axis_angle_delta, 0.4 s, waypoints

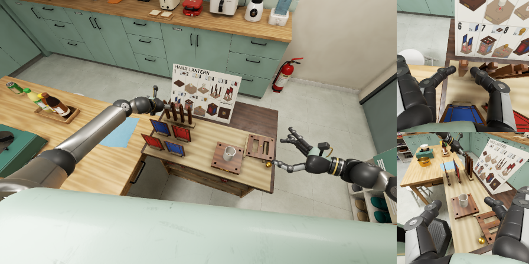R 400 -284 305, 42 83 -37, 90 -44 2, 85, tips 0 -52 145, 23 100 131, 0 50 147, -23 100 131. L 702 262 173, 68 -15 -72, -21 -98 0, 27, tips 0 24 145, 23 -102 129, 0 -21 146, -23 -99 133. Base. Head 6 58. Camera 122 6 852, 52 5 -85, 10 -100 0

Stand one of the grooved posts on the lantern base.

right position: 0.0 0.0 0.0; gripper: 8.5; thumb: 0.0 -0.1 0.0; index: 0.0 0.2 -0.2; middle: 0.0 0.0 0.0; ring: 0.0 0.2 -0.2
left position: 0.8 -0.2 -0.8; rotation: 0.63 -0.72 0.29 0.2; gripper: 2.7; thumb: 0.0 0.0 0.0; index: 0.0 0.0 0.0; middle: 0.0 -0.1 0.0; ring: 0.0 -0.3 -0.3
base: 0.0 0.0 0.0
